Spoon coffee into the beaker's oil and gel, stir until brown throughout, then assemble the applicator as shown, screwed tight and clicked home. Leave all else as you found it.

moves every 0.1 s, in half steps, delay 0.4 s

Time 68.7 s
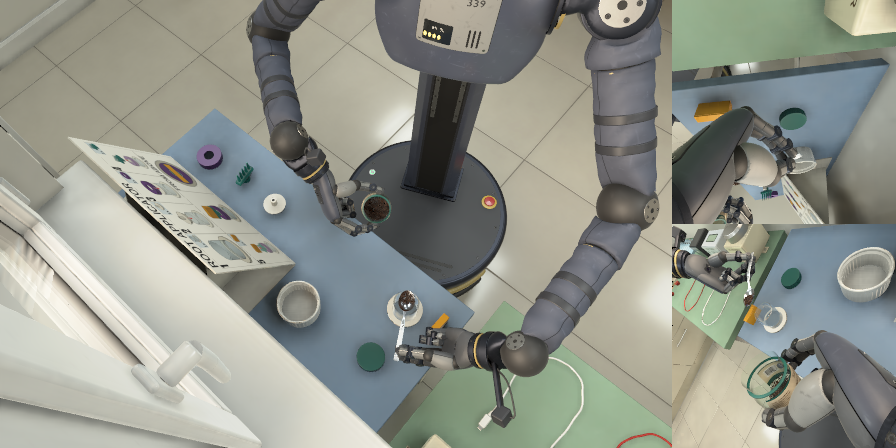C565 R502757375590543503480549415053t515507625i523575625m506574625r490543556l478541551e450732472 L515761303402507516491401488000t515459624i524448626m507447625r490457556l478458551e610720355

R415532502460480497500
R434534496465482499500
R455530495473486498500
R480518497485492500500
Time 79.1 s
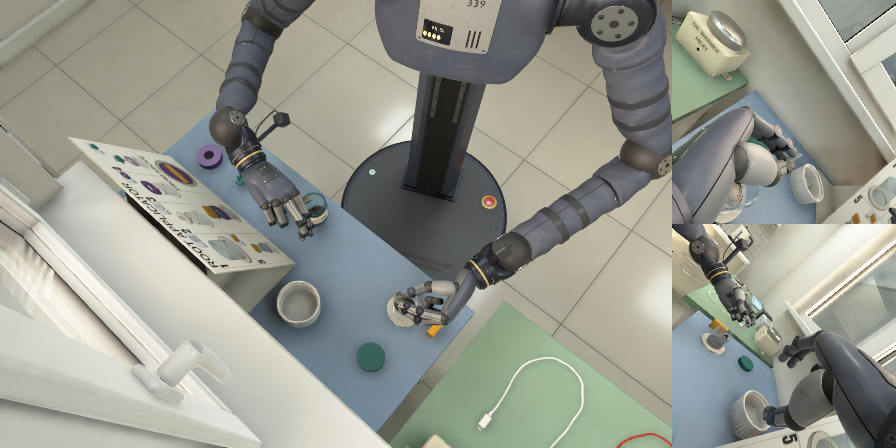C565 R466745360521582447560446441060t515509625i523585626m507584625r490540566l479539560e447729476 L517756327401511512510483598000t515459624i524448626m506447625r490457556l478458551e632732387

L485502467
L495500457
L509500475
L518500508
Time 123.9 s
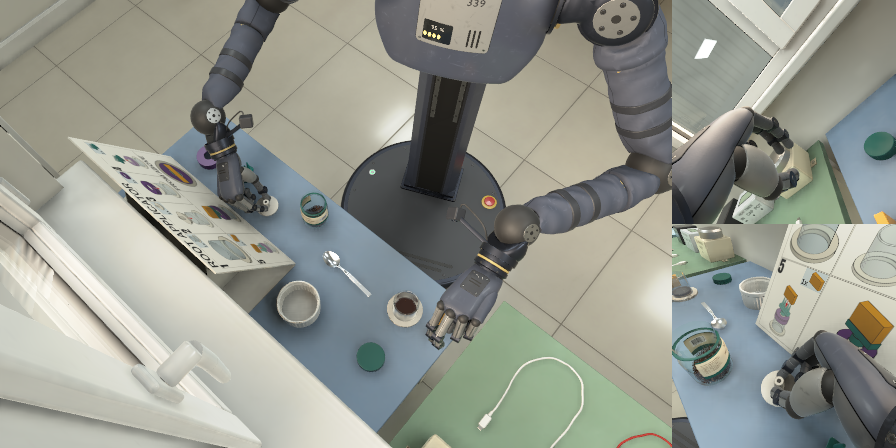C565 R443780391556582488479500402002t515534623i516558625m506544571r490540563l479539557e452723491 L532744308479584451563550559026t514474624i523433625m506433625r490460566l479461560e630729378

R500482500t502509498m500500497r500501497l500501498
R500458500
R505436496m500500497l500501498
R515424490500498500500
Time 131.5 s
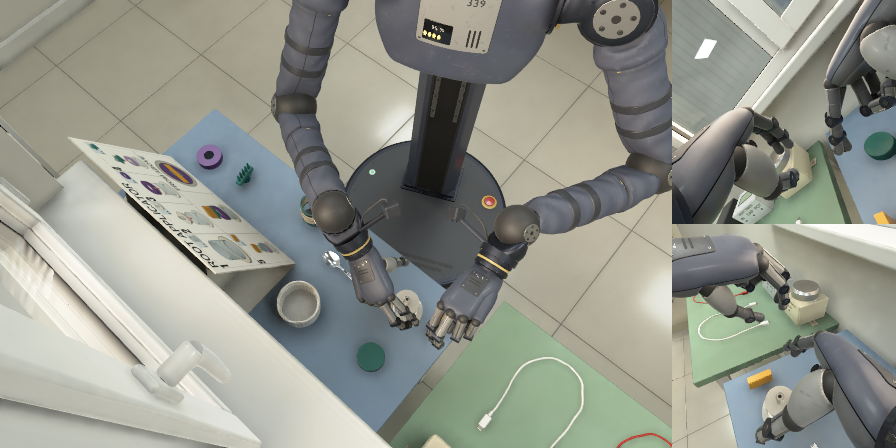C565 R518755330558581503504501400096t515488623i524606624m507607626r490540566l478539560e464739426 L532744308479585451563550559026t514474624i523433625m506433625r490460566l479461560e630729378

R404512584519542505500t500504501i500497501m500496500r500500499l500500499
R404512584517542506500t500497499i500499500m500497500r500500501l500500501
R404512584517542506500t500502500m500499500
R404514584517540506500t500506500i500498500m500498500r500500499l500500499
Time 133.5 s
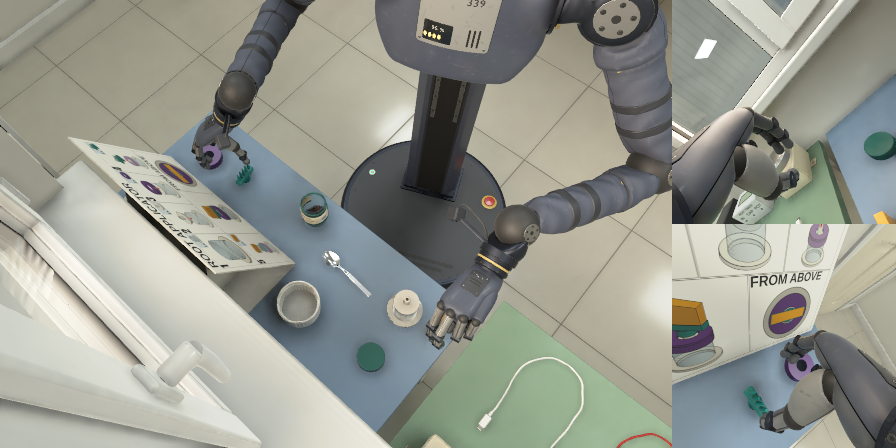C565 R420769415516598490402517514078t515501625i524595626m506593625r490540566l479539559e462727493 L532744308479584451563550559026t514474624i523433625m506433625r490460566l479461560e631729378

R495504504503508503500i500501500
Rr500500501
hold
R500504500
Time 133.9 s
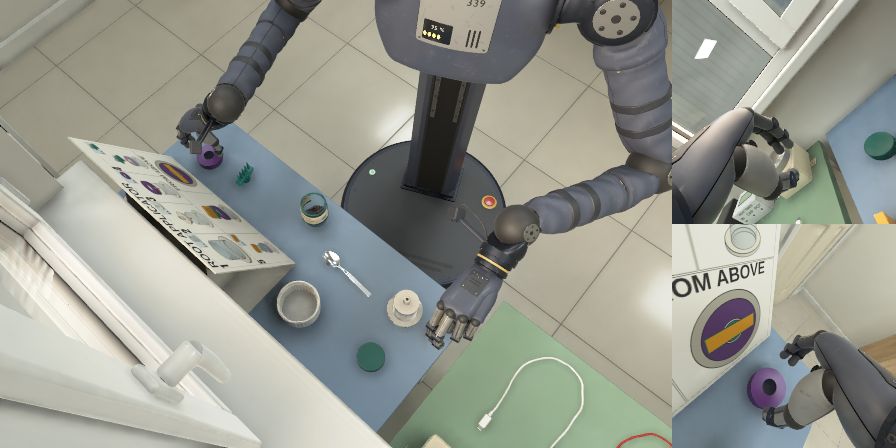C565 R408774425502600498410502543066t515509625i523591626m506588625r490540564l479539557e462730489 L532744308479584451563550559026t514474624i523433625m506433625r490460566l479461560e630729378

R500520500
R500536500
R500542500
R500538500
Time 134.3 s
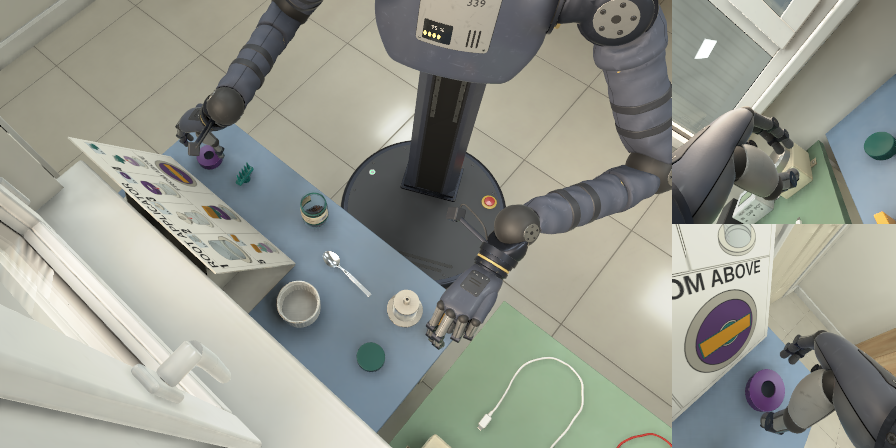C565 R407774426500600500411500546075t515502624i524592626m506592625r490540566l479539559e463730488 L532744308479584451563550559026t514474624i523433625m506433625r490460566l479461560e630729378

R500522500
hold
R500500500
hold
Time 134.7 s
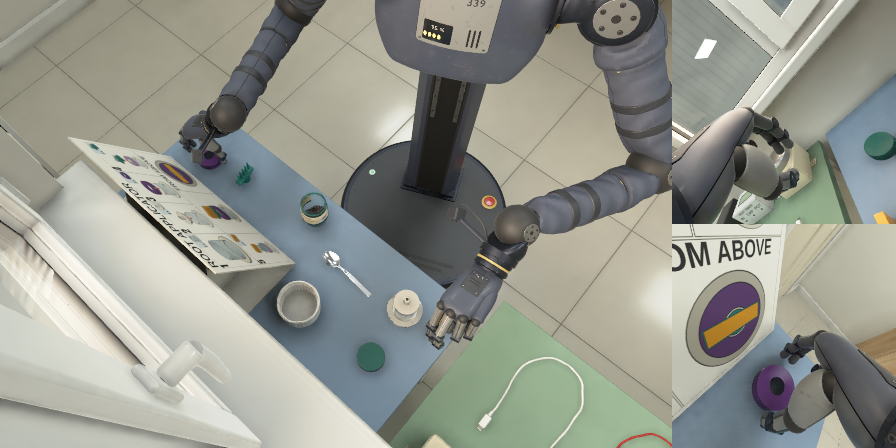C565 R407780426500600500411501546075t515502624i524592626m506592625r490540566l479539559e464731488 L532744308479584451563550559026t514474624i523433625m506433625r490460566l479461560e630729378

Rt500505500i500497500m500496500
Rt500506500i500496500m500495500
Rt500506500m500495500
Rt500505500i500496500m500495500
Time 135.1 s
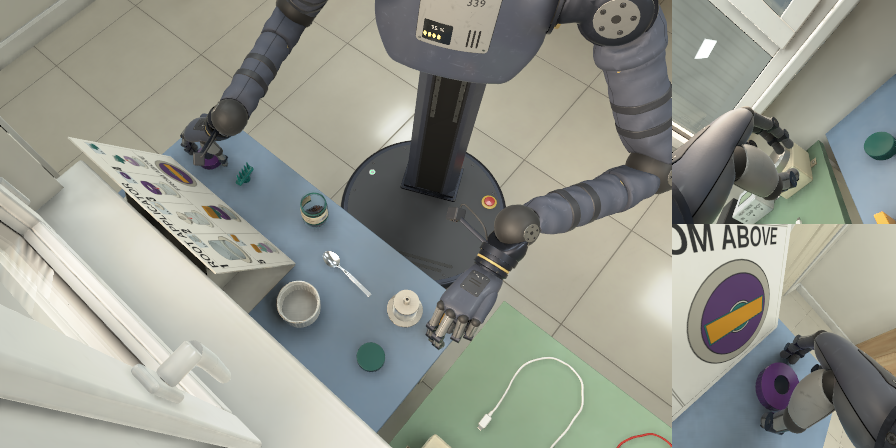C565 R407783425500600500411500546075t515502624i524592626m506592625r490540566l479539559e465732487 L532744308479584451563550559026t514474624i523433625m506433625r490460566l479461560e630729378

Rt500505500i500496500m500495500
Rt500505500i500496500m500495500
Rt500505500i500496500m500495500
Rt500504500i500496500m500495500
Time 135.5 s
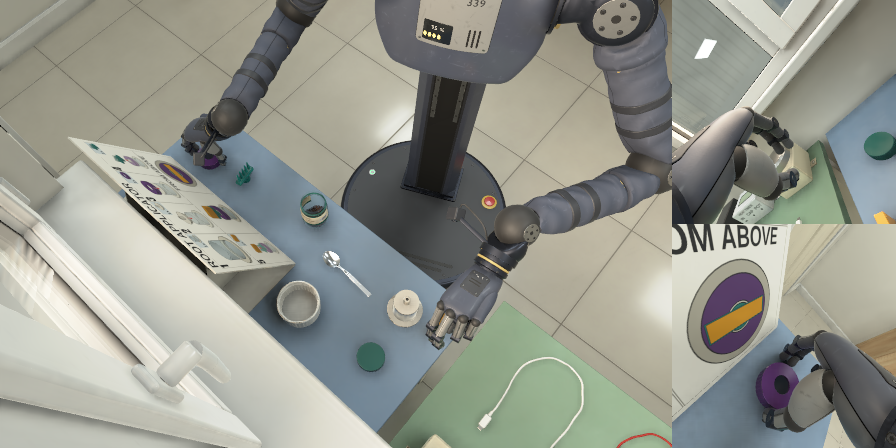C565 R407783425500600500411500546065t515507624i523588626m506587625r490540566l479539559e465732487 L532744308479584451563550559026t514474624i523433625m506433625r490460566l479461560e630729378

Rt500499500i500496500m500501500
Ri500496500m500501500
Rt500505500i500499500m500497500
Rt501517498i500494499m500491498r500501498l500500498
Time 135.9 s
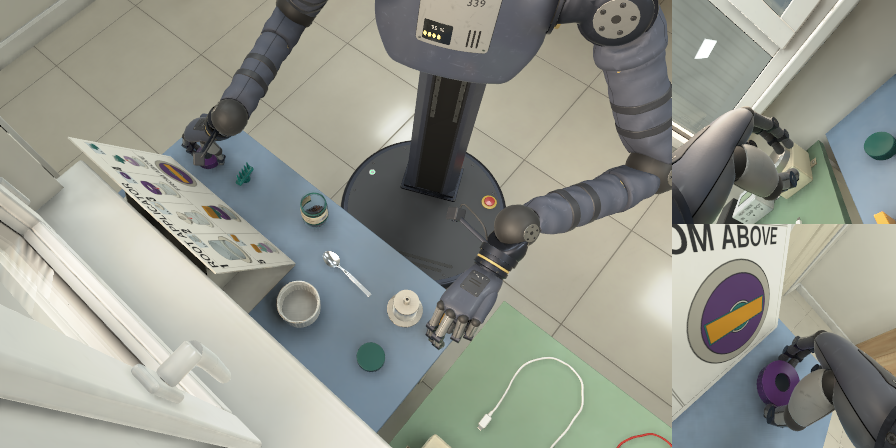C565 R407783425500600500411500546056t515512624i523583626m506582625r490540566l479539559e465732487 L532744308479584451563550559026t514474624i523433625m506433625r490460566l479461560e630729378

Rt502528495i499489498m500486497r500500497l501500497
Rt502530494i499486498m500485496
Rt502530494i499485498m500484496r500500497l501501497
Rr500500497
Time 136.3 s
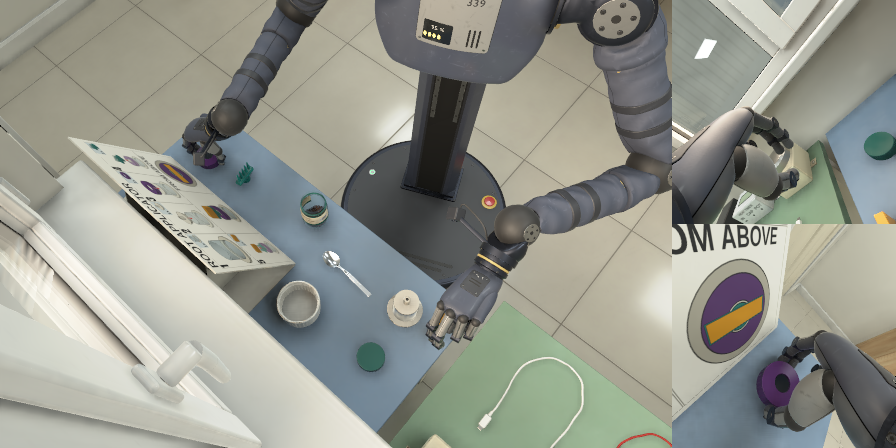C565 R407783425500600500411500546055t515511624i524581626m506581626r490540566l479539559e465732487 L532744308479584451563550559026t514474624i523433625m506433625r490460566l479461560e630729378

Rl500500498
Ri498486498r500500497l500500498
hold
R500496500r500500497l500501498 L502496499
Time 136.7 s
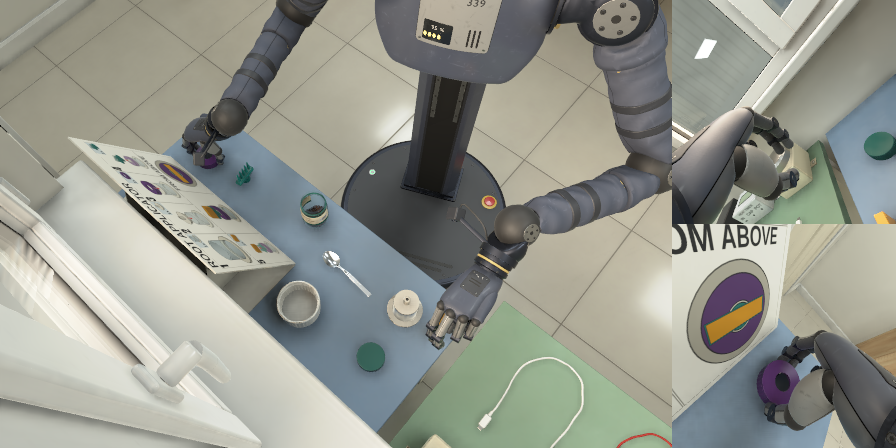C565 R407783425500600500411500546052t515514624i524580625m506581625r490540562l479540556e465732487 L532744308479584451563550559026t514474624i523433625m506433625r490460566l479461560e630729378

R500474500 L509476496
R502450499500496500500r499501498l500501498e484490509 L523458493
R507444491500482500500e478480520 L553456483
R513450480500466500500e476472527 L584468473
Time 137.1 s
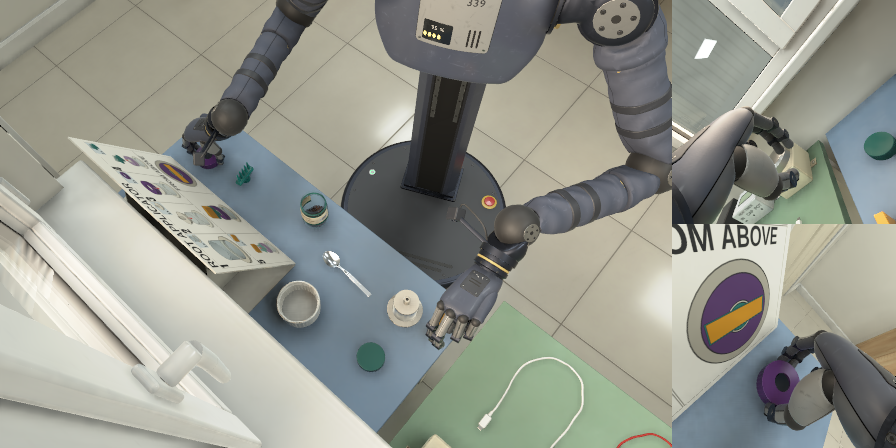C565 R407783425500600500411500546052t515514624i524580625m506580625r491540559l479540553e465732487 L532744308479585451563550559026t514474624i523433625m506433625r490460566l479461560e630729378

R524462464500450500500r500501499l500501499e474470528 L599490469
R537474448500440500500e470470523 L603508467
R546482436500436500500e465474514 L601522468
R548482431500434500500t502530493r500502499e461476505 L593530469
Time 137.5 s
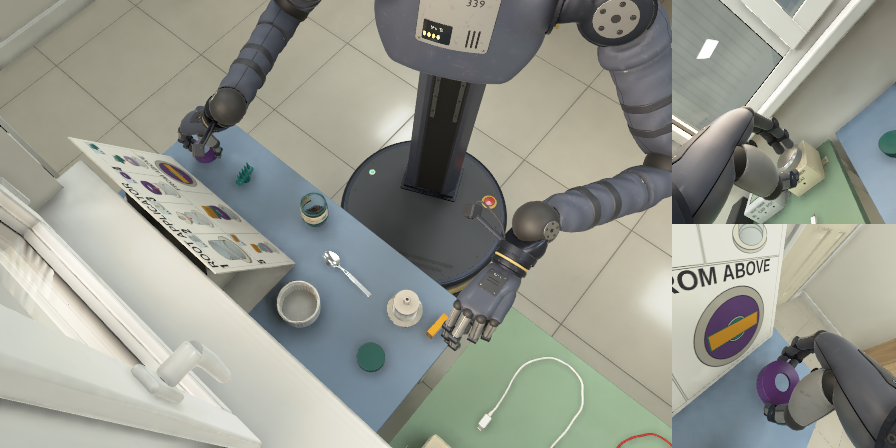C565 R408774424500600500407500537052t515514624i524580625m506580625r490541557l478541551e462730490 L540737305479584451563550559026t514474624i523433625m506433625r490460566l479461560e636724375

R551484428500434500500e457478496 L568534477
R553484427500436500500e454478486 L543530485
R555484424499436498500e451480479 L521520494
R557484423499436498500e448484472
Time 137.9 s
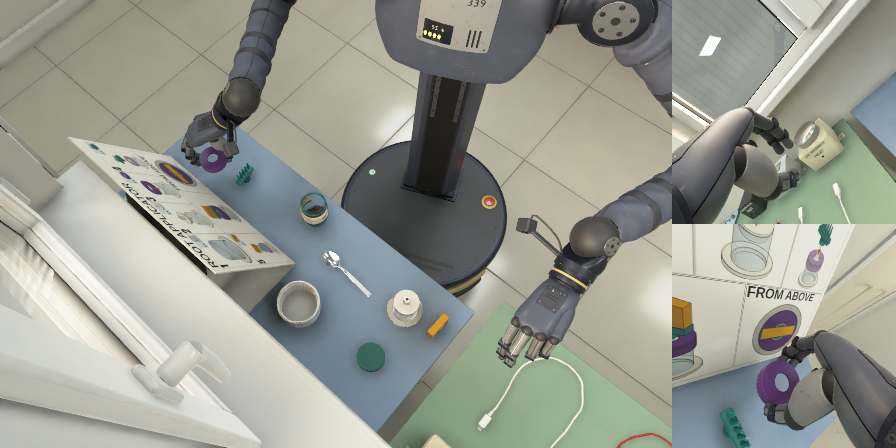C565 R416768412500600500400500494052t515514624i524580625m506580625r490542556l478542551e456723494 L562739298479584451563550559026t514474624i523433625m506433625r490460566l479461560e654710379

R558486425497436499500e449484464
R561486426497436499500
R564486429499434498500
R564488429500434500500
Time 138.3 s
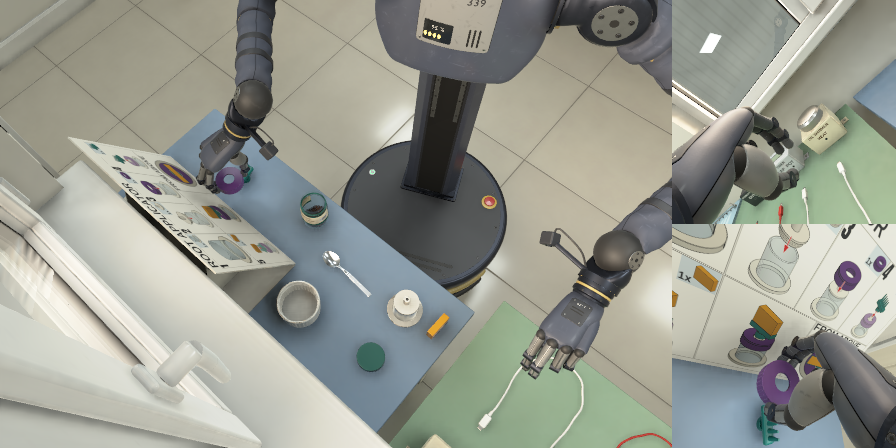C565 R428765397500600501415500448052t516514624i524580625m506580625r490543556l478542550e446719491 L570744295479584451563550559026t514474624i523433625m506433625r490460566l479461560e659705382

R565488431499436498500
R566488433499436498500
R566488434499436498500
R567490436499436498500
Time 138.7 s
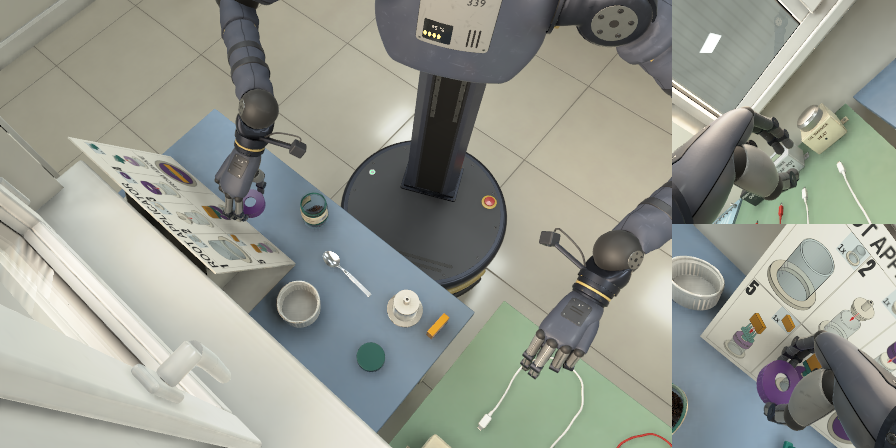C565 R441762381499600501449501414052t516514624i524580625m506580625r490543556l478542550e435716482 L570744295479585451563550559026t514474624i523433625m506433625r490460566l479461560e659706382

R569490440497436499500
R569490442497434499500
R570490444499434498500
R571492446499436498500
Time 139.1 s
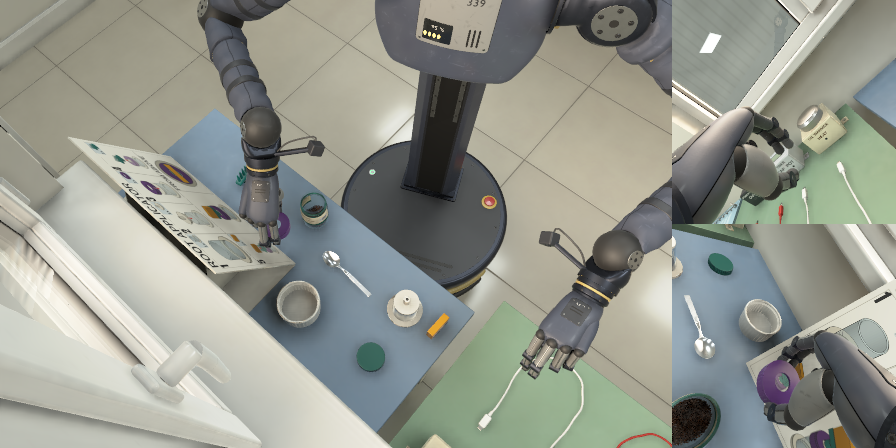C565 R455760367499600501494501400052t516514624i524580625m506580625r490543556l478542550e428716467 L570744295479585451563550559026t514474624i523433625m506433625r490460566l479461560e658706382

R574494449499436498500
R574494453499436498500
R573494456499436498500
R572496458500436500500
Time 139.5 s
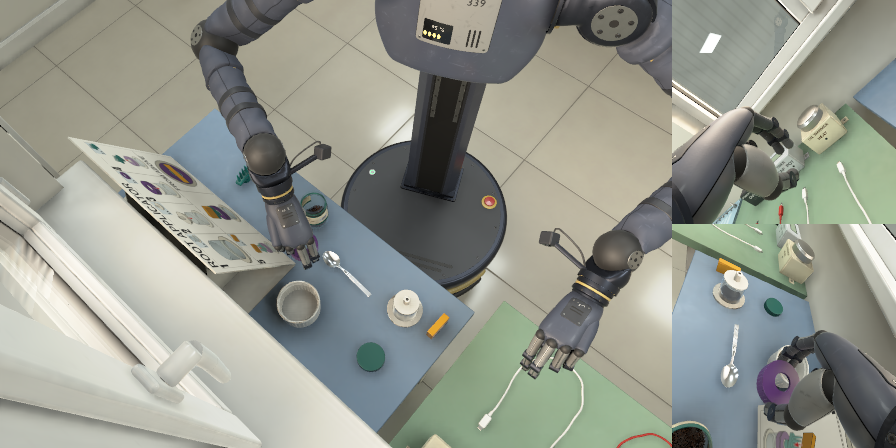C565 R470758355499600500542501409052t516514624i524580625m506580625r490543556l478542550e426717450 L570744295479585451563550559026t514474624i523433625m506433625r490460566l479461560e658706382

R573498462500434500500
R572500465500434500500
R571502467499436498500
R570504470499436498500
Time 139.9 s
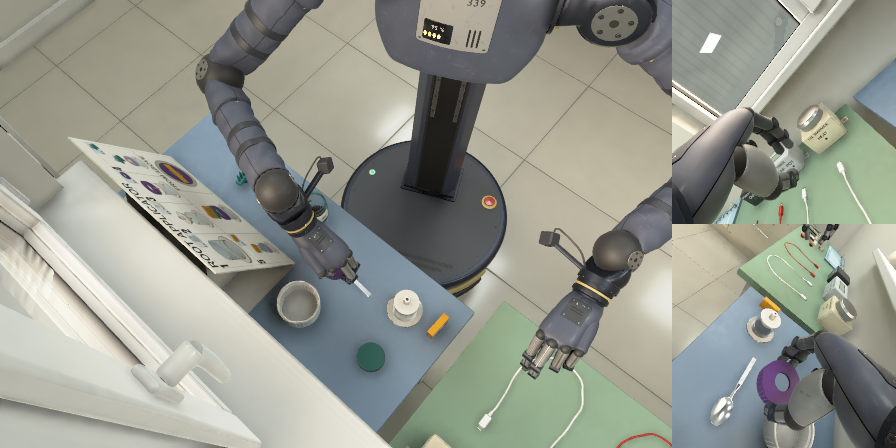C565 R486757345499600500579501439052t516514624i524580625m506580625r490543556l478542550e430719430 L570744295479585451563550559026t514474624i523433625m506433625r490460566l479461560e658706382

R567508473500436500500
R563512475500436500500
R559518476500436500500
R555522480500438500500
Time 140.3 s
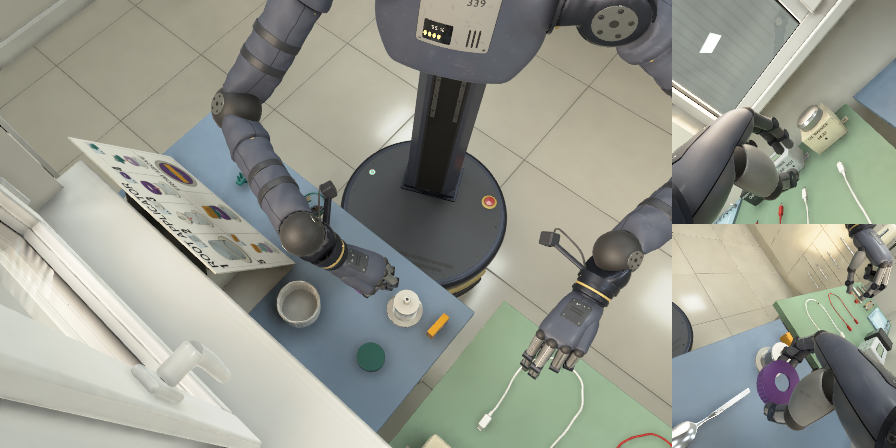C565 R501758337499600500599500483052t516514624i524580625m506580625r490543556l478542550e440718410 L570744295479585451563550559026t514474624i523433625m506433625r490460566l479461560e658706382

R540526486500446500500
R523528493500456500500
R509518496498476501500
R502506499498492501500
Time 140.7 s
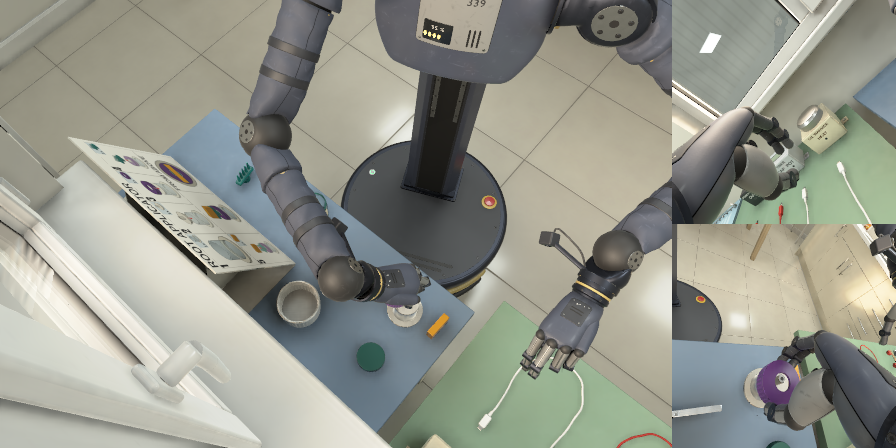C565 R515761332500600500595500531052t516514624i524580625m506580625r490543556l478542550e455714392 L570744295479585451563550559026t514474624i523433625m506433625r490460566l479461560e658706382

hold
hold
hold
hold
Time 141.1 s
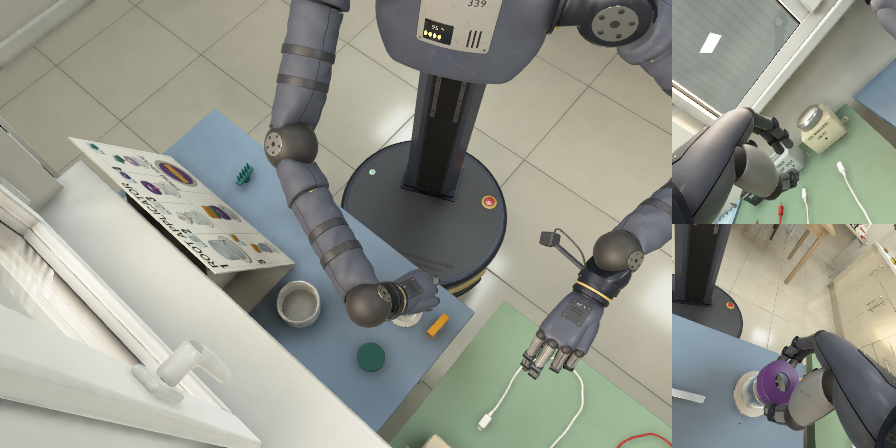C565 R519766330499600500584501554052t516514624i524580625m506580625r490543556l478542550e467710383 L570744295479585451563550559026t514474624i523433625m506433625r490460566l479461560e658706382

L501500497
hold
hold
hold
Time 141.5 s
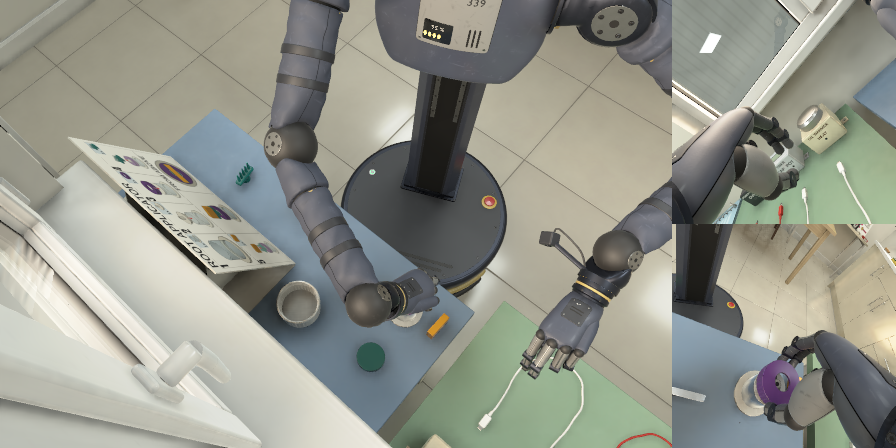C565 R519766330499600500584501554052t516514624i524580625m506580625r490543556l478542550e467710383 L570744295479585451563550559026t514474624i523433625m506433625r490460566l479461560e658706382

R498512501
R498524501
R498524501
R500518500499500498500
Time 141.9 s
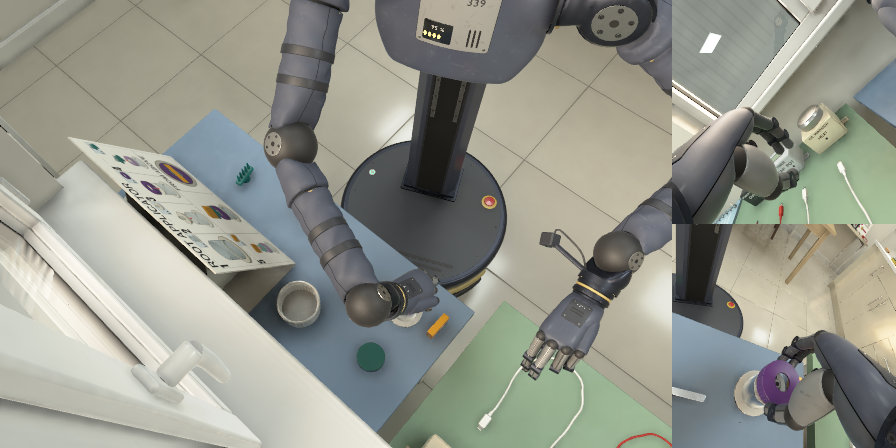C565 R519766330499600500584501554052t516514624i524580625m506580625r490543556l478542550e467710383 L570744295479585451563550559026t514474624i523433625m506433625r490460566l479461560e658706382

R501510502
R501504502
hold
hold
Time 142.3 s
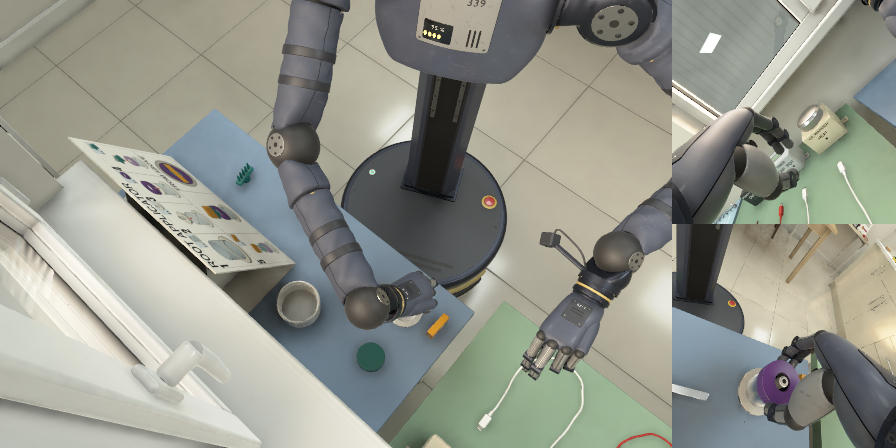C565 R519770330499600500584501554052t516514624i524580625m506580625r490543556l478542550e468711384 L570744295479585451563550559026t514474624i523433625m506433625r490460566l479461560e658706382

R500504500500522500500
R500508500500548500500
R498508501500572500500
R498510501502588499500
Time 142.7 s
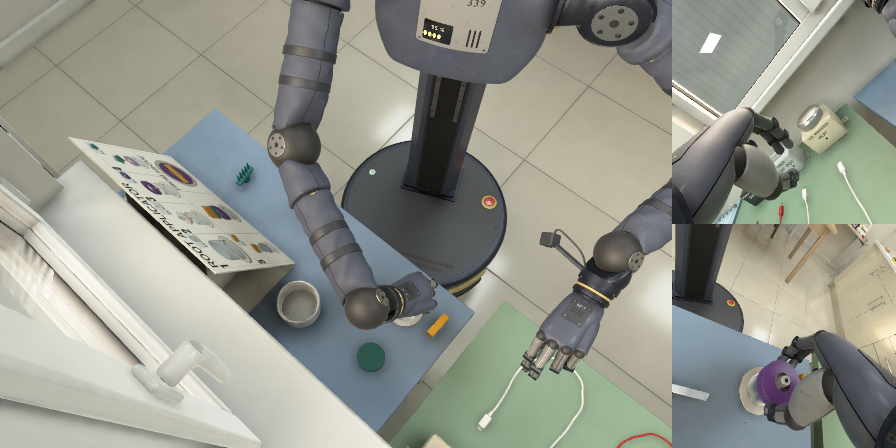C565 R519771330500600499584500554052t516514624i524580625m506580625r490543556l478542550e469711384 L570744295479585451563550559026t514474624i523433625m506433625r490460566l479461560e658706382

R498510501502596499500
R498510501500600500500
R498510501500600500500
R498510501500598500500
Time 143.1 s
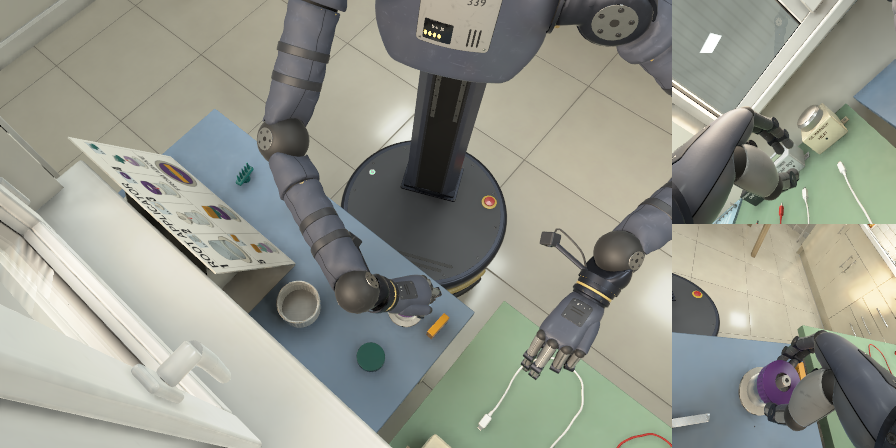C565 R519771330500600500598500518052t515514624i524580625m506581625r490543556l478542550e463716390 L570744295479584451563550559026t514474624i523433625m506433625r490460566l479461560e658706382

R500510500500598500500
R500510500500600500500e548554560
R500510500500600500500
R499510498500600500500
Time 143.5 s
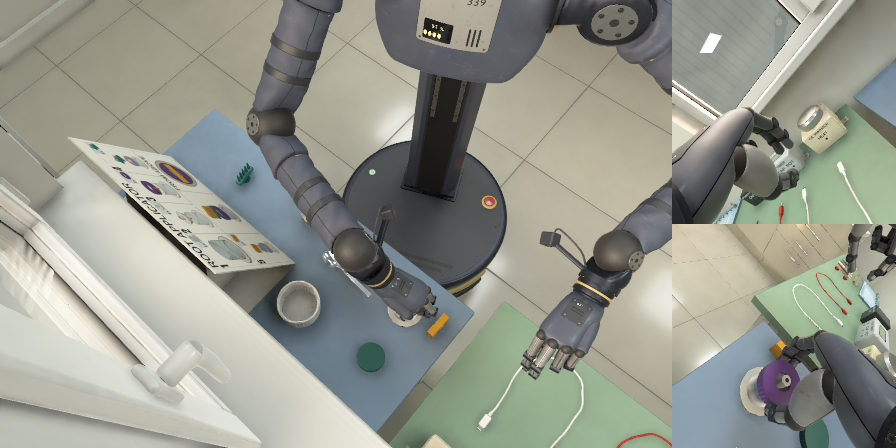C565 R519771330500600500585500448052t515514624i524580625m506580625r490543556l478542550e455725405 L570744295479584451563550559026t514474624i523433625m506433625r490460566l479461560e658706382

R499510498501600502500
R499510498501600502500
R499510498501600502500t504531493i497486498m500485497e581506491
R499510498501596502500e543486457
